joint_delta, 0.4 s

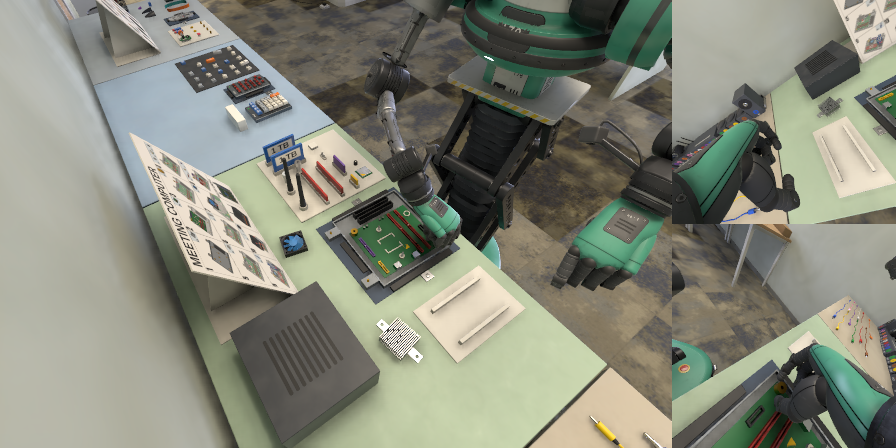R joints 32 10 -52 84 60 -73 -55, 369 94 27, 0 1 -100, -20 98 1, 10, tips 10 29 124, 21 64 125, 6 45 70, -10 42 62, -21 41 55. L joints -6 57 12 129 49 -79 26, 414 329 214, 0 0 -100, -100 2 0, 24, tips 17 -20 107, 16 -74 108, 6 -44 74, -10 -40 66, -21 -39 59. Torso joints 382. Base. Camera 846 295 703, -39 -47 -79, -72 69 -5

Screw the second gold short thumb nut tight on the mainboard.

R501499500498500500500490t499514500i503486498m500500499r500500500l500500500 L501500500499500501499501t500500500i500500500m500500500r500500500l500500500 B500500500
